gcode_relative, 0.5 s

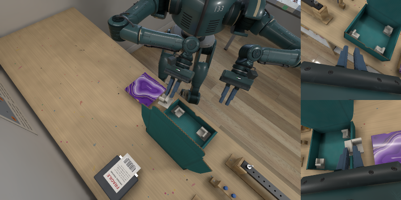R 512 -55 137, 69 -14 -71, -35 -93 -15, 12. L 482 176 139, 70 -12 -70, -16 -99 0, 16. Base. Camera 873 -76 710, -47 -8 -88, -26 96 5

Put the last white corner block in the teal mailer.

T1 G91 G1 X0.0 Y0.0 Z0.0 A0.0 B0.0 C0.0 S8.2
M100 (base) 25.4 53.7 -2.5
